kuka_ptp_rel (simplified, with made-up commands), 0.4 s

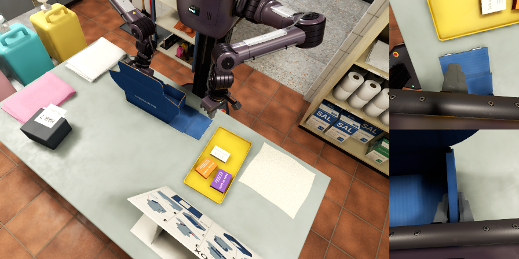R joints 98 33 -110 114 -67 -29 169, 505 -102 881, 50 0 -87, -1 -100 0, 13. L joints 122 49 -124 103 -76 17 32, 483 268 950, 1 0 -100, 95 -32 1, 0. Torso joints 688. Base. Camera 1046 426 1749, -49 -19 -85, -49 86 9

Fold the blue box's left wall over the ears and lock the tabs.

R: PTP_REL {A1 0.08, A2 0.01, A3 0.05, A4 0.07, A5 -0.11, A6 0.06, A7 0.08}
R: GRIP(12.7)
L: PTP_REL {A1 -5.66, A2 0.44, A3 3.06, A4 -3.48, A5 -0.40, A6 -2.79, A7 39.54}
L: GRIP(0.1)
